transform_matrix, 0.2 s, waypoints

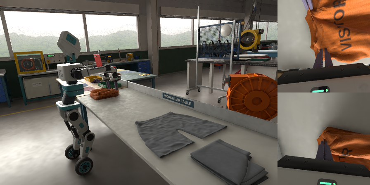R 594 -26 883, 11 13 -98, -99 9 -10, 3. L 581 156 863, 5 -18 -98, -100 7 -6, 8. Base. Camera -547 -2021 1417, 58 77 -25, 79 -61 -5
right matrix: -0.074 -0.991 0.111 0.594 -0.987 0.089 0.133 -0.026 -0.141 -0.100 -0.985 0.883; gripper: 0.003
left matrix: -0.082 -0.996 0.047 0.581 -0.981 0.073 -0.178 0.156 0.174 -0.060 -0.983 0.863; gripper: 0.008
base: 0.000 0.000 0.000

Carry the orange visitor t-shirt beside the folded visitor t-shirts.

right matrix: -0.076 -0.991 0.112 0.595 -0.988 0.090 0.123 -0.024 -0.132 -0.101 -0.986 0.873; gripper: 0.002
left matrix: -0.083 -0.996 0.045 0.580 -0.981 0.074 -0.178 0.156 0.174 -0.059 -0.983 0.861; gripper: 0.009
